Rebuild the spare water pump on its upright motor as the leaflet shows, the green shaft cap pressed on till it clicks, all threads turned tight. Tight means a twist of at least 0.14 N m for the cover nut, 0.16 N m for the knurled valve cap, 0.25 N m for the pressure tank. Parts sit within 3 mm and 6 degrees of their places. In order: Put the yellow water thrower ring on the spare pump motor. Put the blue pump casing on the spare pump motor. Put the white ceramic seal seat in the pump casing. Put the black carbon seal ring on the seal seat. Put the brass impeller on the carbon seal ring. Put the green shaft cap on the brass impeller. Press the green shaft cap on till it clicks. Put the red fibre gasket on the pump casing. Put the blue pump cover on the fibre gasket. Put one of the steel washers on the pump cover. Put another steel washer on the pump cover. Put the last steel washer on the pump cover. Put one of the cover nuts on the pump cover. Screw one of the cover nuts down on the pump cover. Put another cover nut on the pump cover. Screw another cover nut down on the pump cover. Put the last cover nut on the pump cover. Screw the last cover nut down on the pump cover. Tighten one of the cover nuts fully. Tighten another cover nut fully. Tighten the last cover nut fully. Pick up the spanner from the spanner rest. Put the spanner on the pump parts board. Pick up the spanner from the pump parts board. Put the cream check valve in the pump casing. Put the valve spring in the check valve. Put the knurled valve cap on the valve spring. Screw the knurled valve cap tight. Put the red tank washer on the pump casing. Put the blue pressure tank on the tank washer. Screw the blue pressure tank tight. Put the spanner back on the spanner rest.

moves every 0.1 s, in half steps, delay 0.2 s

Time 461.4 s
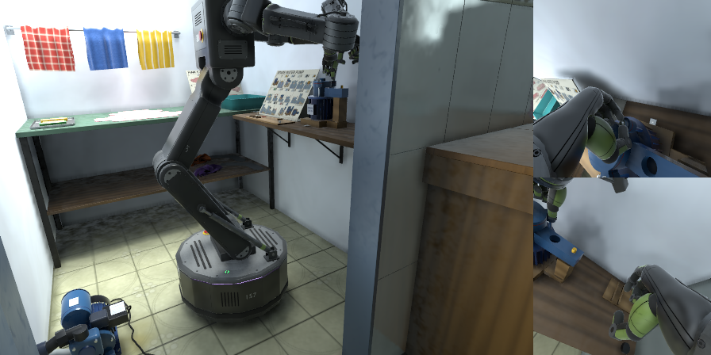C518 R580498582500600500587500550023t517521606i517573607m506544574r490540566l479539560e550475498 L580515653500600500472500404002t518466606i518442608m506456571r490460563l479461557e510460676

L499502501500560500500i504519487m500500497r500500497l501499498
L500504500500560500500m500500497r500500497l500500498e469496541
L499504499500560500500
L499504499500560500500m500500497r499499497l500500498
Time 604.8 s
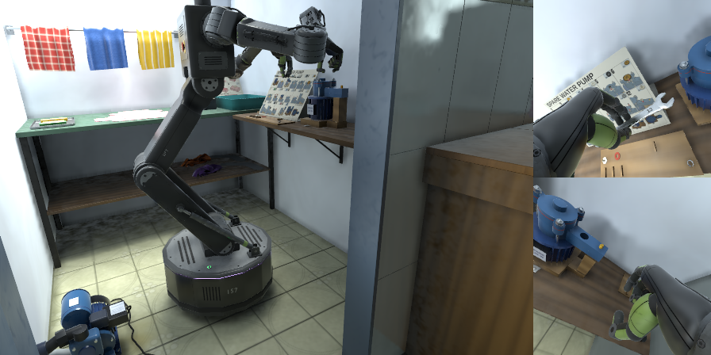C518 R561505588500600500588500547023t517521606i517573607m506544574r490540566l479539560e530483505 L526506684501600501431501428008t514465624i524441625m506441625r490457556l478458551e457491713

L523502474500474500500e544436493
L525508480500484500500e536470486
L525512486e528484486
L525512491e519484491
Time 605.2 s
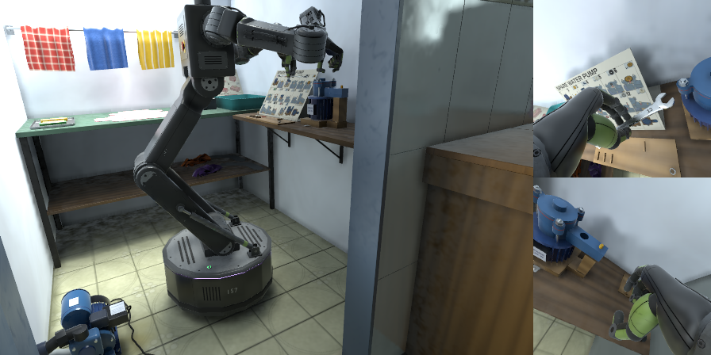C518 R561505588500600500588500547023t517521606i517573607m506544574r490540566l479539560e530483505 L531507679501600501447502416008t514465624i524441625m506441625r490457556l478458551e467477712

L514506495e510486496
hold
hold
hold
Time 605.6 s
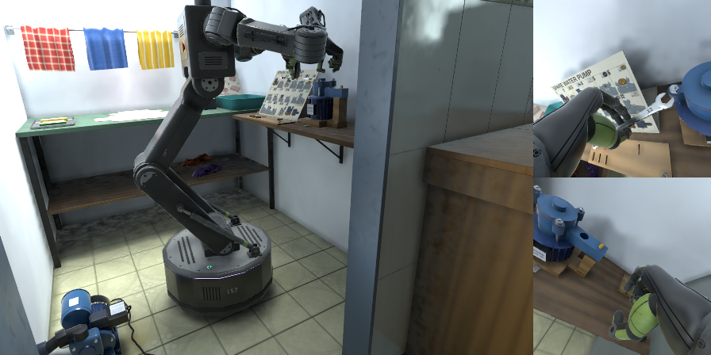C518 R561505588500600500588500547023t517521606i517573607m506544574r490540566l479539560e530483505 L535509677501600501447502415008t514465624i524441625m506441625r490457556l478458551e469475711

hold
Lt502484494i498508497
L497498503
hold
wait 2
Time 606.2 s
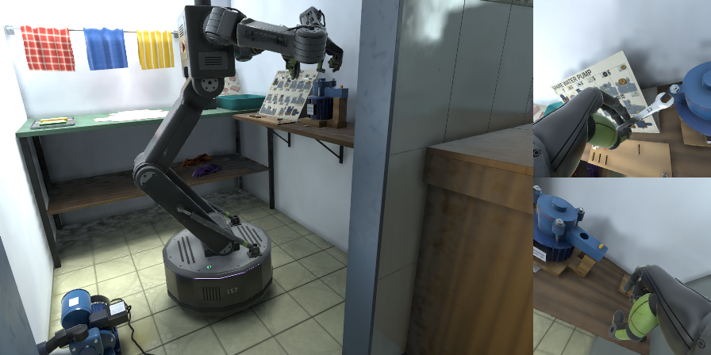C518 R561505588500600500588500547023t517521606i517573607m506544574r490540566l479539560e530483505 L534509678501600501447502415008t515465624i524441625m506442625r490457556l478458551e469475711

Le500486503
Le498468504
Le500450506
L499496499e500438506
